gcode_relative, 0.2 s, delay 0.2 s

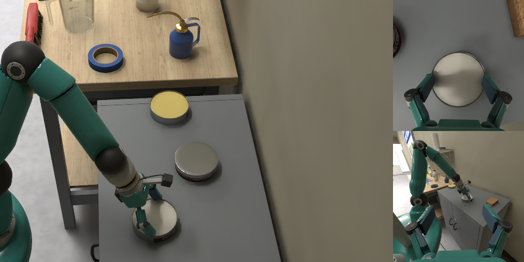R 381 -57 289, -12 99 -9, 99 12 -2, 96. L 396 425 35, 40 23 -89, 53 -85 2, 96. Camera 961 -238 1349, -38 55 -75, 78 62 6

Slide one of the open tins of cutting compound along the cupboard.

T2 G91 G1 X-2.4 Y-1.6 Z-0.1 A-0.3 B0.2 C-0.2 S96.0
